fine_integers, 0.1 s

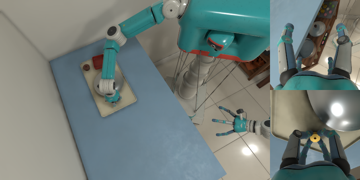R 443 -509 22, 0 0 -100, -43 90 0, 19, tips 0 -16 122, 17 0 121, 0 16 122, -16 0 122. L 438 95 67, -14 -78 -61, -95 -7 31, 126, tips 0 73 123, 73 0 123, 0 -73 123, -73 0 123. Base. Camera 749 -242 965, -39 -16 -91, -25 97 -6
44320,-50936,2207,6836,-30611,9,1895,0,-1606,12189,1655,0,12148,0,1630,12237,-1580,0,12221,43839,9462,6727,17823,-14213,5342,12610,0,7273,12311,7281,0,12308,0,-7281,12307,-7280,0,12308,0,0,0

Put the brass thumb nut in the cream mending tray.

44301,-51034,1497,6761,-30695,57,366,0,385,10993,-1041,100,10350,-200,-1468,10039,1417,100,10025,43849,9448,6728,17817,-14219,5349,12610,0,7274,12311,7282,0,12307,0,-7282,12307,-7282,0,12307,4,-1,2
